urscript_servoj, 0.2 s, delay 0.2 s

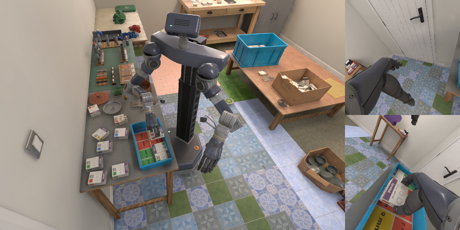R joints 41 38 -91 116 31 -64 13, 381 42 105, 10 14 -99, 58 80 17, 66, tips 15 7 124, 24 88 125, 6 88 125, -10 42 56, -22 42 51. L joints 77 58 -43 102 58 -94 13, 463 426 265, 10 -15 -98, -98 -21 -7, 96, tips 15 12 123, 21 -106 124, 4 -106 125, -13 -107 122, -28 -104 102. Torso joints 610. Base. Camera 911 540 1070, -55 -38 -74, -58 82 1
servoj([0.7167, 0.6641, -1.5846, 2.0287, 0.5407, -1.1162, 0.2254]) # right
rq_move(79) # right
set_thumb([0.015, 0.007, 0.124]) # right
set_index([0.024, 0.088, 0.125]) # right
set_middle([0.006, 0.088, 0.125]) # right
set_ring([-0.010, 0.042, 0.056]) # right
set_little([-0.022, 0.042, 0.051]) # right
servoj([1.3354, 1.0042, -0.7538, 1.7876, 1.0067, -1.6362, 0.2223]) # left
rq_move(0) # left
set_thumb([0.015, 0.012, 0.123]) # left
set_index([0.021, -0.106, 0.124]) # left
set_middle([0.004, -0.106, 0.125]) # left
set_ring([-0.013, -0.107, 0.122]) # left
set_little([-0.028, -0.104, 0.102]) # left
set_torso([0.610])
set_base([0.000, 0.000, 0.0000])

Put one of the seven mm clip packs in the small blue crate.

servoj([0.8234, 0.5806, -1.7366, 1.9582, 0.4556, -0.9964, 0.1793]) # right
rq_move(118) # right
set_thumb([0.016, 0.024, 0.123]) # right
set_index([0.023, 0.077, 0.125]) # right
set_middle([0.007, 0.079, 0.124]) # right
set_ring([-0.011, 0.043, 0.056]) # right
set_little([-0.021, 0.041, 0.052]) # right
servoj([1.3370, 1.0033, -0.7532, 1.7885, 1.0073, -1.6359, 0.2210]) # left
set_base([0.000, 0.000, -0.0001])
